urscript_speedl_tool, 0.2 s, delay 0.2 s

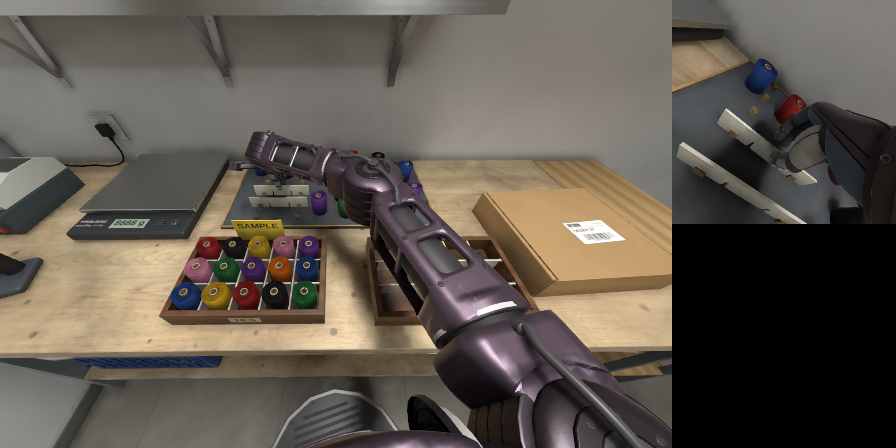R -167 409 548, 0 100 9, -1 -9 100, 15, tips 13 26 105, 20 53 105, 5 53 105, -8 34 56, -18 33 50. Base. Camera 463, 0 73 68, 100 0 0

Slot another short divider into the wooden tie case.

speedl(in_tool([0.004, -0.001, 0.017, 0.00, 0.00, 0.00]), a=5)
rq_move(207)
set_thumb([0.000, 0.000, 0.000])
set_index([0.000, 0.000, 0.000])
set_middle([0.000, 0.000, 0.000])
set_ring([0.000, 0.000, 0.000])
set_little([0.000, 0.000, 0.000])
set_base([0.000, 0.000, 0.00])
